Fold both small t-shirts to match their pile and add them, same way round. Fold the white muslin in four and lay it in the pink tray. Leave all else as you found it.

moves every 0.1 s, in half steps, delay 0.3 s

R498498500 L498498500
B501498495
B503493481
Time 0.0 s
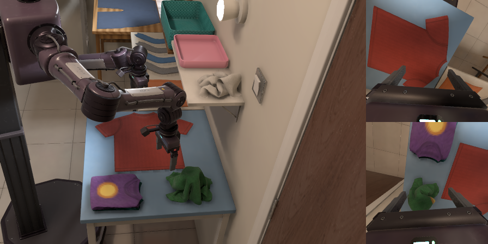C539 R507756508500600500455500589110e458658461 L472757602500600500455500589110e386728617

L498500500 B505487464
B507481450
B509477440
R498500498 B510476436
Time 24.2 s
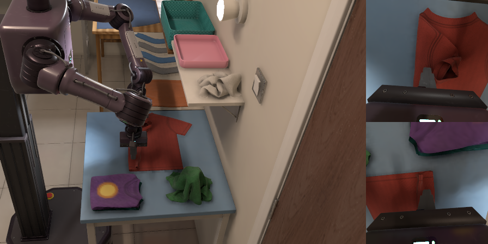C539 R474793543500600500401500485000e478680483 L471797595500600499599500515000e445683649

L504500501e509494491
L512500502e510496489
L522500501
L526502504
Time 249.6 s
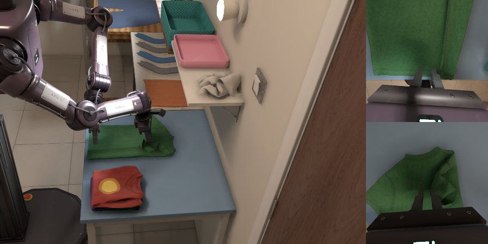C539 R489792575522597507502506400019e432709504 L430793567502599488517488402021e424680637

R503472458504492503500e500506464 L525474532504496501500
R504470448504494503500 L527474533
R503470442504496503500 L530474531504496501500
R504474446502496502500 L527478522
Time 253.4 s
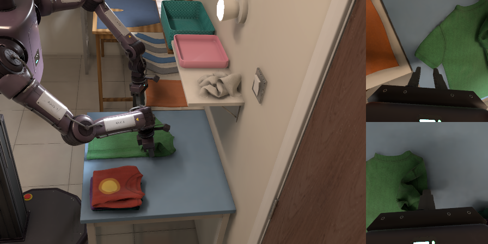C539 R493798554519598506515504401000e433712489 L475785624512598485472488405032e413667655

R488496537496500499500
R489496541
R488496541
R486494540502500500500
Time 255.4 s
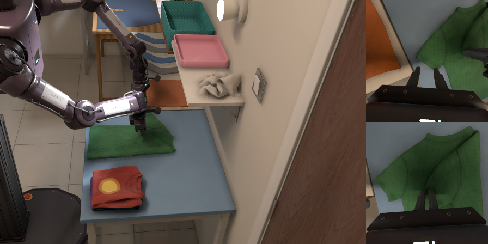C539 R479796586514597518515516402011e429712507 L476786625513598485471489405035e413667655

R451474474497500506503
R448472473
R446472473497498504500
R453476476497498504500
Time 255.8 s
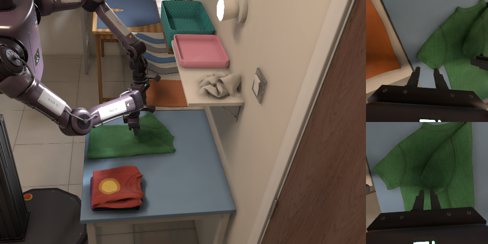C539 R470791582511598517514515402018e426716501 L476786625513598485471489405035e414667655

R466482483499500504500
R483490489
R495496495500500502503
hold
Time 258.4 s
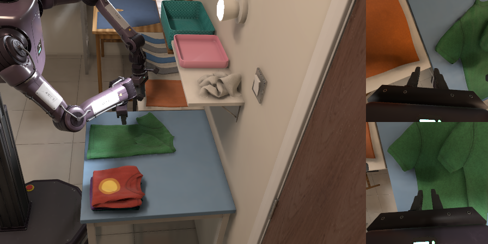C539 R457786594508598515515514402021e419720513 L473786641513598484472489405035e411667671

R498498502e537474496
Re548464491
Re550460494
Re547458495
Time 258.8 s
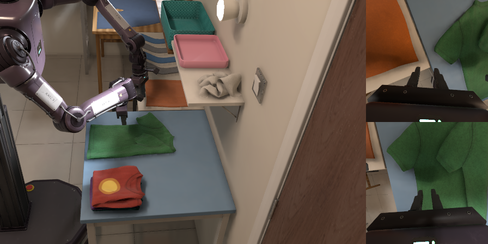C539 R458786593508598516515514402021e422718512 L473786641513598485471489405035e411667671

Re545456499
Re542452501
Re542450505
Re539448508
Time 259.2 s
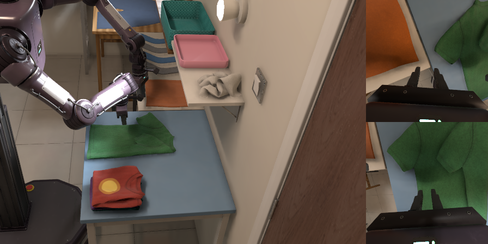C539 R458786593508598516515514402021e432709510 L473786641513598485471489405035e411667671

Re535448512
Re532446515
Re528446517
Re525448520
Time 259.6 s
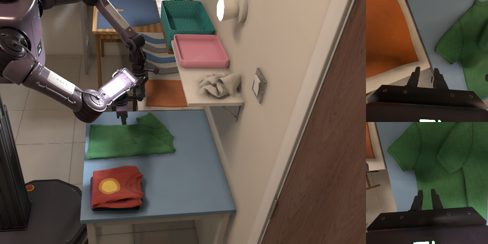C539 R458786593508598516515514402021e441698511 L473786641513598485471489405035e411667671

Re516464517
R499498496
hold
hold
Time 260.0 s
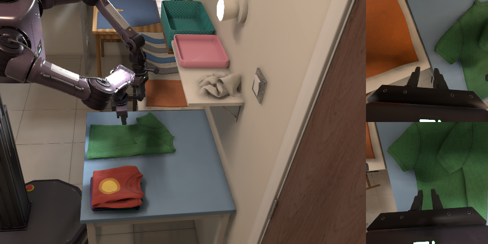C539 R458786593508598515515514402021e446688514 L473786641513598485471489405035e411667671

hold
R490498498 L499498494500494500500
R480498501498500500500 L502500490500488500500
R469500501496500501500 L505500485502482502500
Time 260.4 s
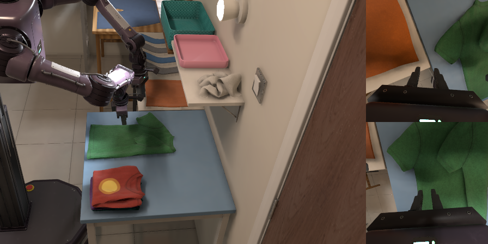C539 R458786593508598516515514402021e446688514 L473786641513598485471489405035e411667671

R463500502496500501500 L505500479502476502500
R459500502496500501500 L506502475502472502500
R457500501494500501500 L508502477502470502500
R457502501493500503500 L508502477502472502500
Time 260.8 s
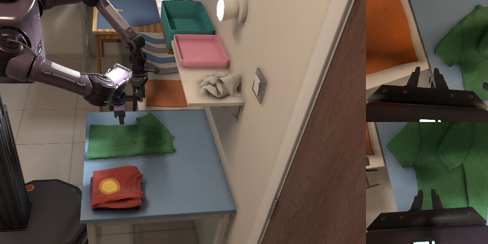C539 R453786594507599514515512402021e445689516 L474786639513598486482489402035e412669670

R461502502495500503500 L506504477502472502500
R464502500496500501500 L505504479502472502500
R462502500494500501500 L505504479502472502500
R462502500494500501500 L505504479502472502500
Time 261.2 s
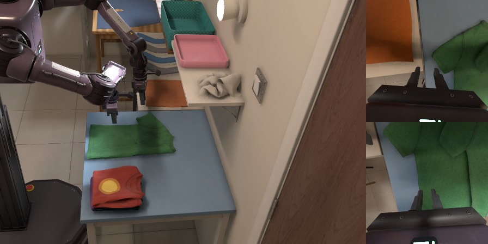C539 R444786595506599509514509401021e444690519 L476787634514599490504489401035e414672667

R463504502495500503503 L507504479500472502500
R465506501495500503500 L505506479500470500500
R467508501495500503504 L505506479500470500500
R467510501495498503500 L505506479502472500500
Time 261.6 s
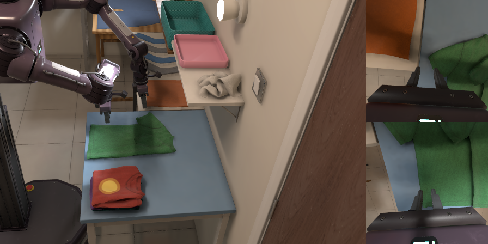C539 R436787595504600505514505401021e442692523 L478788629514599494526491404035e416675663

R468512499496500501500 L505508481502472500500
R469512501496500501500 L505508481500472500500
R472512500495500503503 L503508482500474500500
R478510500496500501500 L503506484502480500500
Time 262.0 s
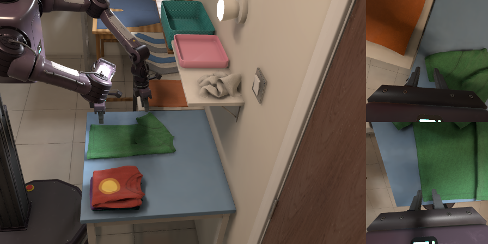C539 R429789596502600502515502401025e440694527 L479790625514599497546491412035e418678659

R484508499 L502502488502486500500
L499500492500492500500
R496500497500500502500
L500498500
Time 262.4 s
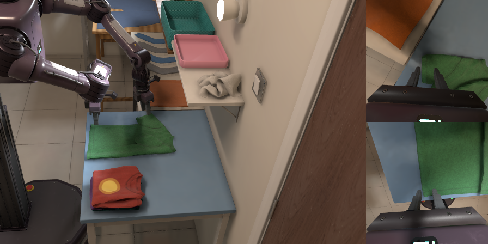C539 R424792596501600499515498401028e437696530 L481792622514599500561492421035e420681656

R498498498500500500500
hold
R498502498 L498502498
R498506498 L498506498
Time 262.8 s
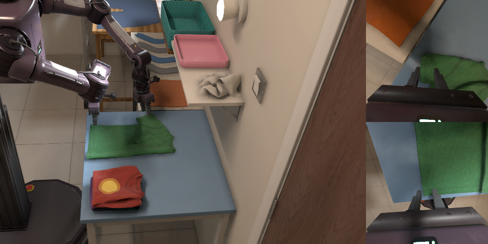C539 R423792596500600498515498401028e437696530 L481792622514599500563491423035e420681656

R498512498 L496510497
R498516500498500500500 L496514497502500500500
R498518500 L498516500
R498516500 L498516500
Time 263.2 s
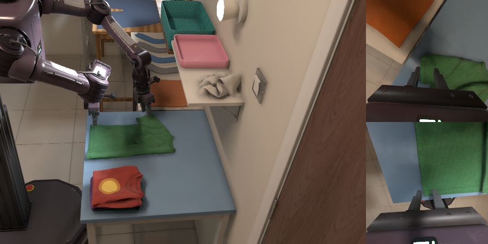C539 R423793596500600498515498401028e437697530 L481794622514599500563491423035e420682655

R500516498 L498516500502500500500
R498516498 L498516498
R498512498498500500500 L499512496
R498508500 L496508497
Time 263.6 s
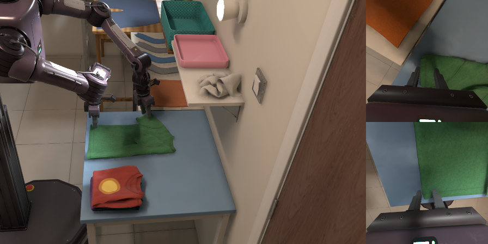C539 R423798597500600497515497401028e435698532 L481797622514599501563492423035e420685653

R498504500 L496502499500500498497
L496502499500500500496
L496504499500500500508
hold
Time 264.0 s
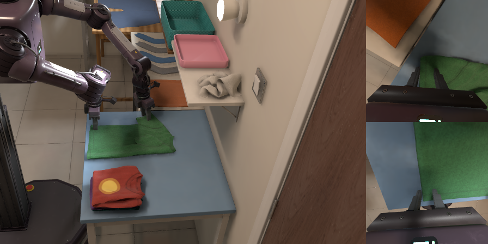C539 R423800597500600496515496401028e434699533 L481799621514599502563493423035e420685652

L496502499500500500503
hold
hold
hold
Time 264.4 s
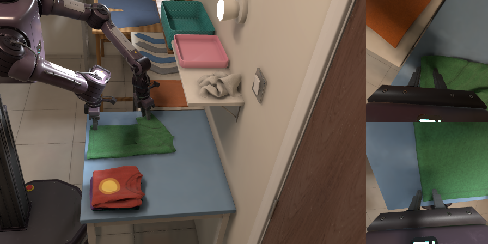C539 R423800597500600496515496401028e434699533 L481800622514599502563493423031e420686652

hold
R498500498502500500495 L498502498500500500494
R499500496 L501502496
R501500494500500500494 L501502494
R501500494 L501502494
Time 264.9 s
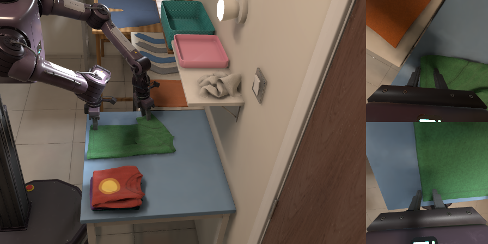C539 R423800597500600496515496401028e434699533 L481800622514599502563493423034e420686651

R499500492 L501502492500500500494
R499500494502500498494 L501502492500500500494
R501502492 L501500492500500500494
R501502492500500500494 L501500492500500500494
